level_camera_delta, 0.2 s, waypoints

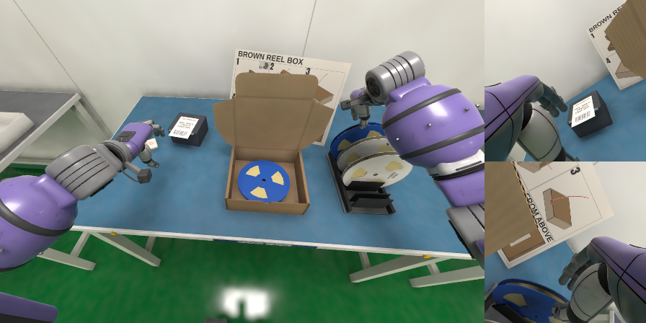R 354 363 448, 40 92 -2, 5 0 100, 26, tips 15 27 124, 21 68 125, 4 69 125, -13 68 122. L -235 383 354, 2 91 42, -3 42 -91, 74, tips 15 -2 125, 21 -91 125, 4 -92 125, -12 -92 122. Base. Camera 556, 0 78 63, 100 0 0

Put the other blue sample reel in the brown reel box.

R510523499501500500498t500503500i500499500m500500500r500500500 L500500500500500500499t500500499i500500500m500499500r500500500 B500500500
